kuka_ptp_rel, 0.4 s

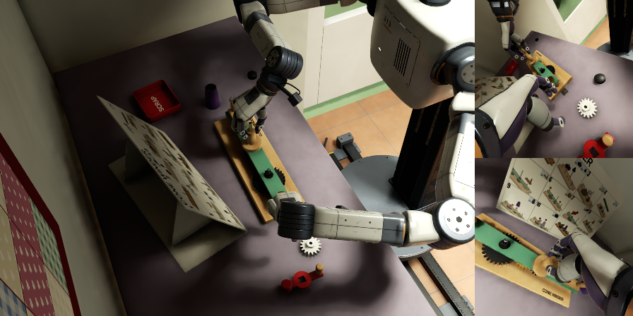R joints 77 28 -78 115 45 -95 80, 524 -38 109, 0 0 -100, 100 0 0, 16, tips 15 32 124, 23 63 125, 6 62 125, -10 41 57, -21 41 52. L joints 67 48 -57 78 108 -95 -77, 549 260 99, 1 0 -100, 28 96 0, 56, tips 15 -11 124, 24 -82 125, 6 -82 125, -10 -41 66, -21 -39 59. Torso joints 618. Base. Camera 866 853 1252, -19 -57 -80, -92 39 -6

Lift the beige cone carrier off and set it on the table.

R: PTP_REL {A1 0.13, A2 -0.08, A3 0.10, A4 0.03, A5 0.14, A6 -0.18, A7 0.00}
R: GRIP(0.7)
R: SET_ring({ring_x 0.4, ring_y 1.7, ring_z -0.7})
L: PTP_REL {A1 0.80, A2 -9.05, A3 -1.84, A4 3.41, A5 -1.43, A6 -2.61, A7 0.11}
L: GRIP(56.6)
